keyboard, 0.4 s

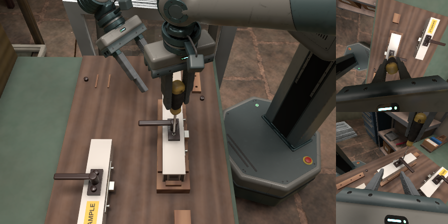R -30 609 556, 56 67 -49, -65 0 -76, 60. L 31 532 427, 0 100 0, -92 0 -39, 33. Base. Camera 790, 2 80 59, 100 -2 0

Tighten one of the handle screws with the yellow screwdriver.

L> a1 f1 w1 e31 x10
